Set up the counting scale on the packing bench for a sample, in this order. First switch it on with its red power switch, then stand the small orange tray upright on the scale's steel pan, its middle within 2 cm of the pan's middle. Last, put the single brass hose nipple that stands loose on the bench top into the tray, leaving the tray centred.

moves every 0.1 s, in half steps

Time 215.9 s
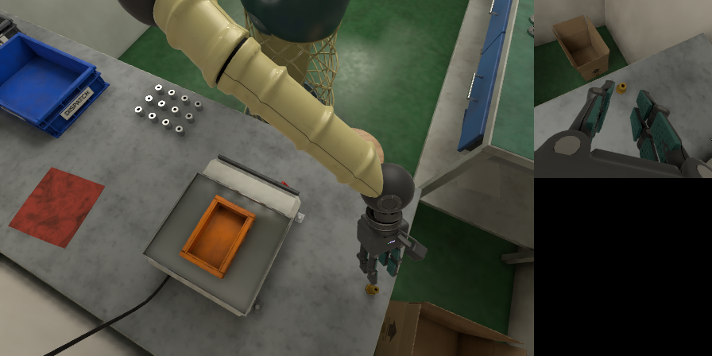C566 R562654261518585450406500466037e460556352

hold
hold
R502500502
hold
hold
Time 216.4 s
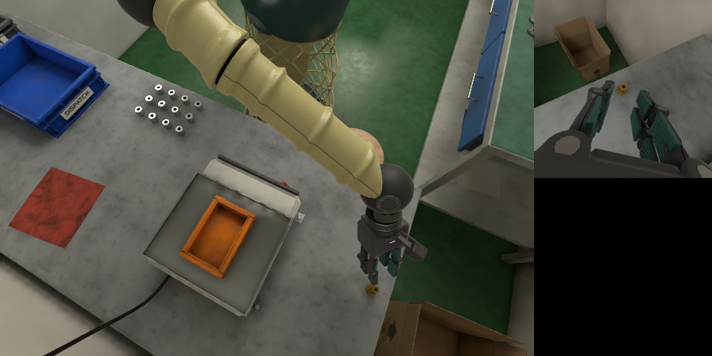C566 R562654261518584450406500466037e460556352

R500500502
hold
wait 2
R503530492
R506562481
R509578473
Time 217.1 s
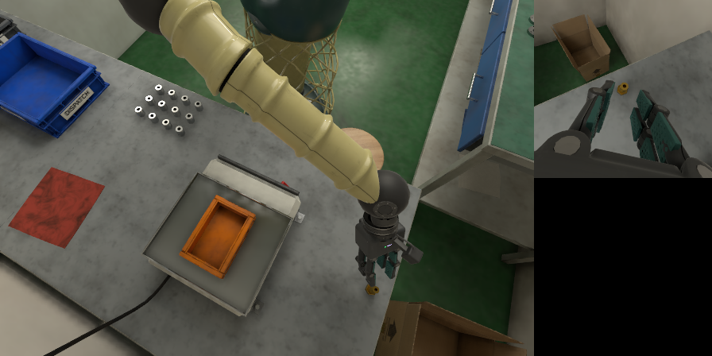C566 R563661260518584450406500466037e463560350

R509570473
R508552479
R506532485
R505520491
R501510494
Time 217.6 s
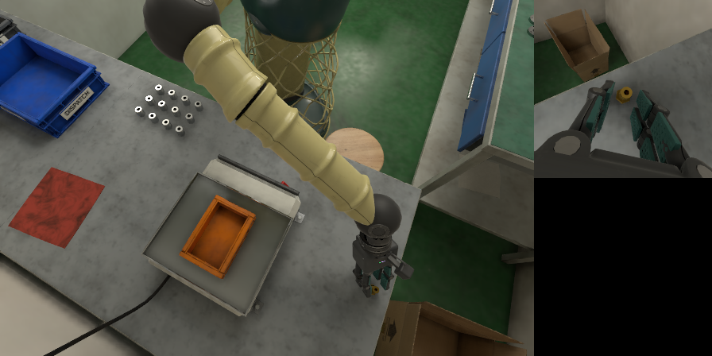C566 R565674254518585450406500466037e468568347

R500504498
hold
R500500502500500500463
hold
hold
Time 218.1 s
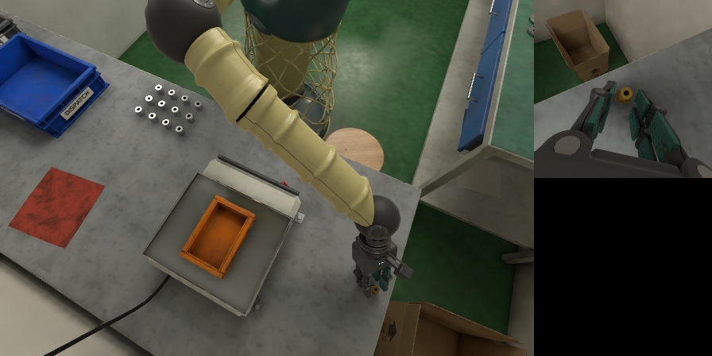C566 R564674254518584450406500466023e469569347

hold
hold
hold
R502494500
R500470500
R500440502
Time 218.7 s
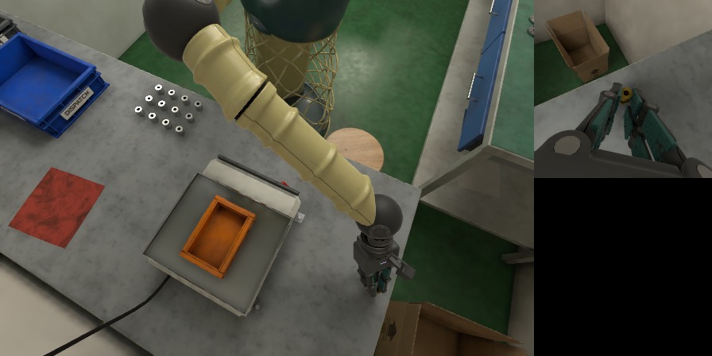C566 R564670254518584450406500466015e468567348

R495418505
R487408506
R471410510
R456418515
R440426521500500500500
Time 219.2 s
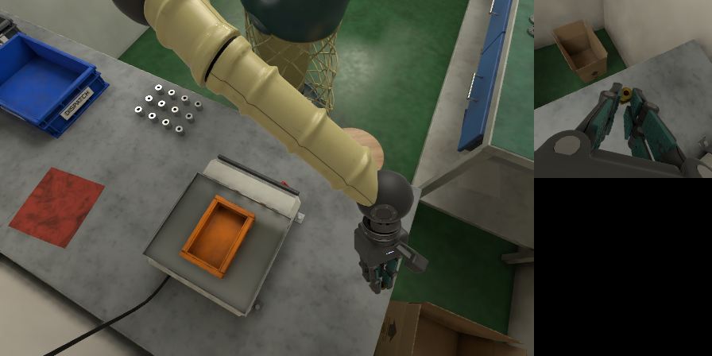C566 R557647257519584449406500466015e458555353

R432436524
R426442525
R426448523
R436458522
R452468518
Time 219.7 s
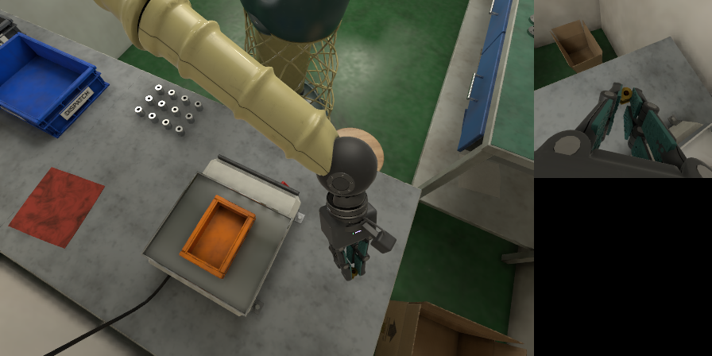C566 R538633263519584449406500466015e438548362

R475482509
hold
hold
hold
hold
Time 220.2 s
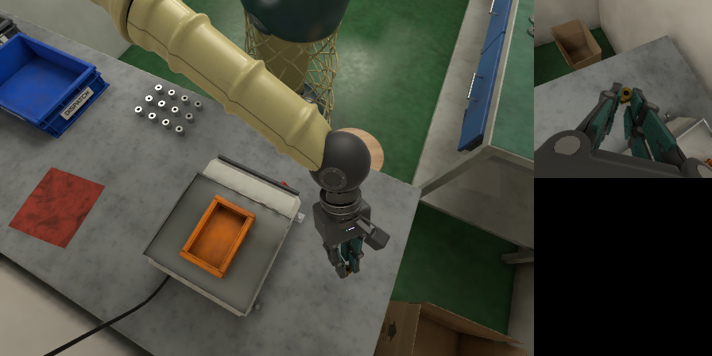C566 R536632263518584450406500466015e435547364

R498498500
hold
hold
hold
R469498510500510500500
R434500522500520500500
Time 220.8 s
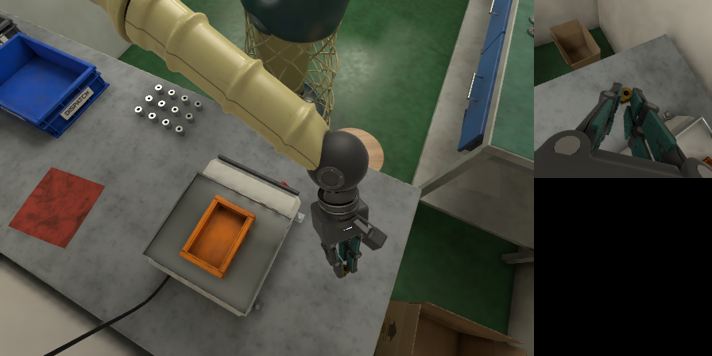C566 R533632264517584449405500469015e433547365

R409500529500526500500e440496535
R401500532500530500500e436500538
R397502533502534502500e436500540
R397500533502534502500
R397500533500534502500
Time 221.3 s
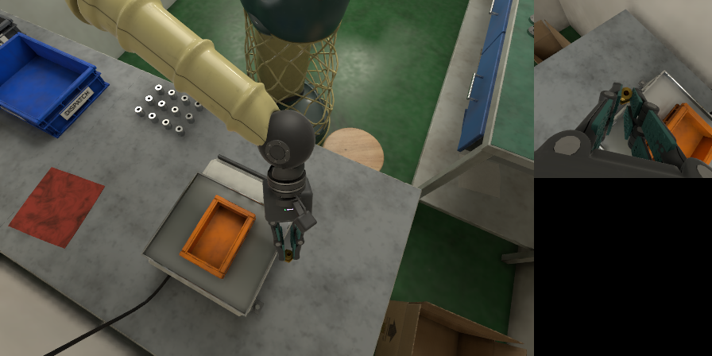C566 R507632272503584446400501496015e416547375

R397500533500534502500
R395500533502534502500
R397504533502532502500
R403518530500532502500
R417536526500532502500
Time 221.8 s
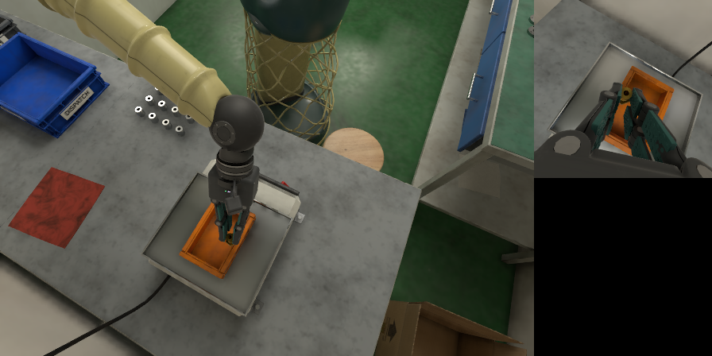C566 R481633279488584448403501524015e400550386

R450548516500522502500
R481554506502510500500
R496544502
R502528500
R502514502
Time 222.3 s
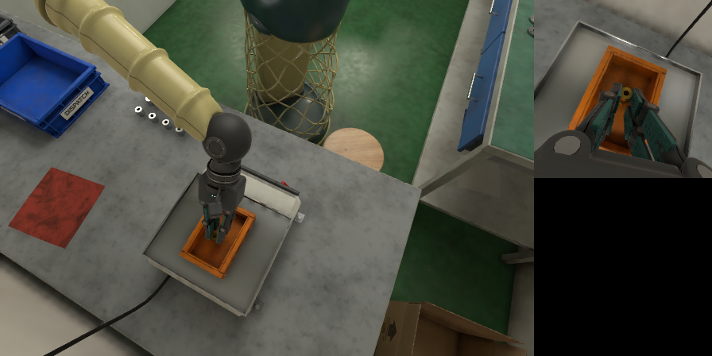C566 R472646282481585450407500536015e398554386

R502508502498500500513
hold
R500504500
hold
hold
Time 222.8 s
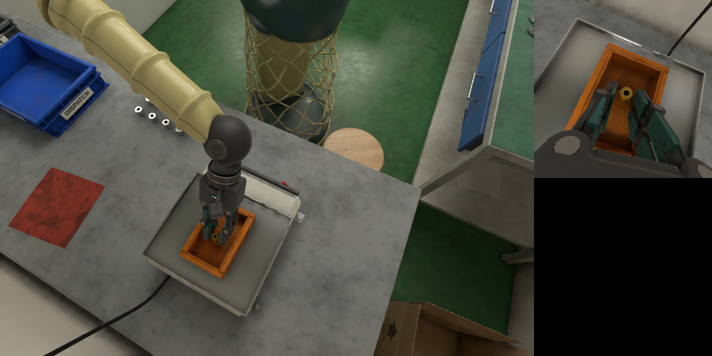C566 R471647282481584449407501536029e398555386

hold
hold
R502470502
R502442504500500502505
R506422513e490482519
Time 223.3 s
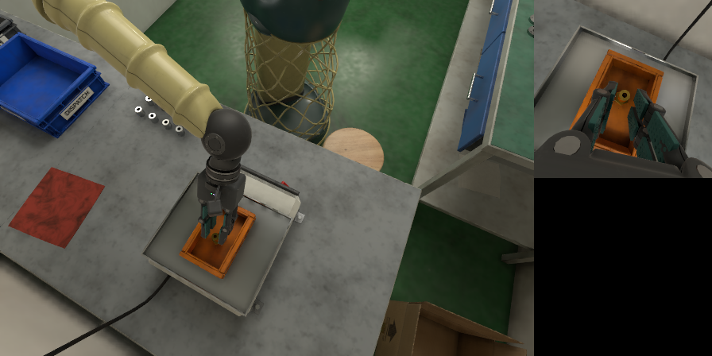C566 R472643282481584449407500536029e398553387

R511416525500500500536
R517422542
R521430556502500500540
R526438563502500502524
R528442563
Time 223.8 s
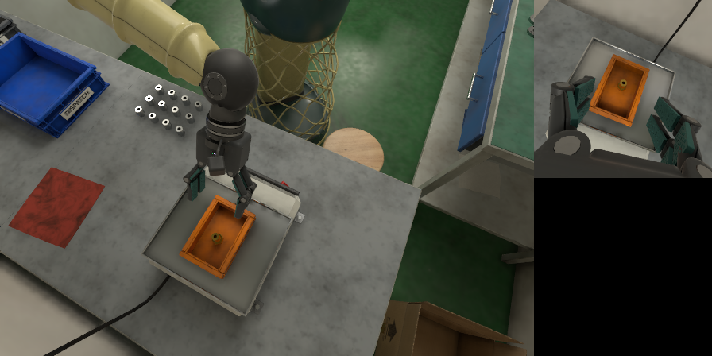C566 R476621294481584450407500536090e393548395

R523454556
R517464542
R509482523
R505494507
hold
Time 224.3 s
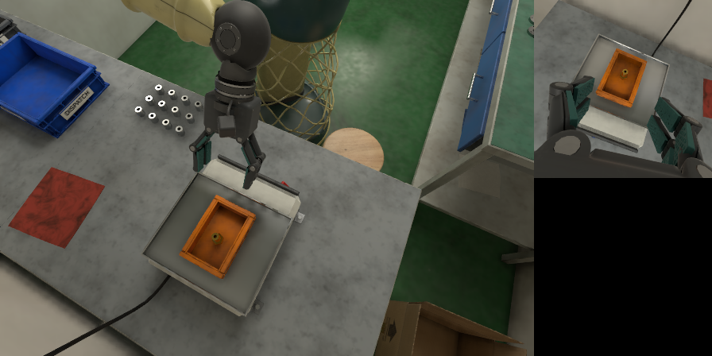C566 R480613303480584450407500536090e392545398

hold
hold
hold
hold
R502500500
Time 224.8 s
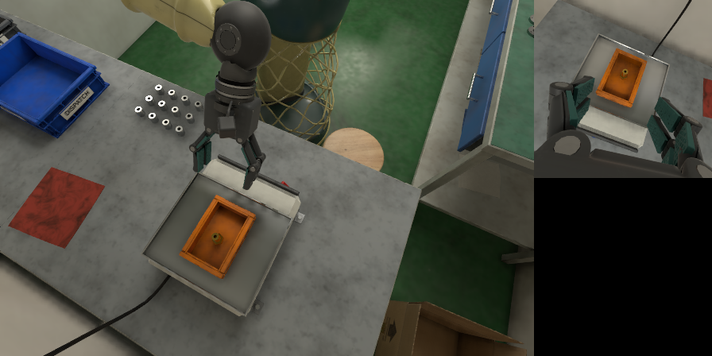C566 R480613303480584450407500536090e392545398

hold
hold
R502498502
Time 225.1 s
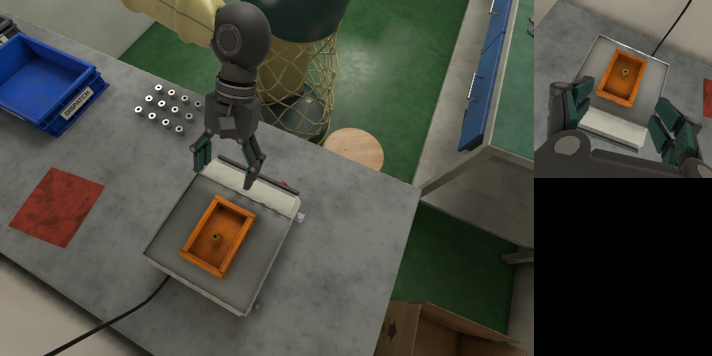C566 R480613303480584450407500536090e392545398

done
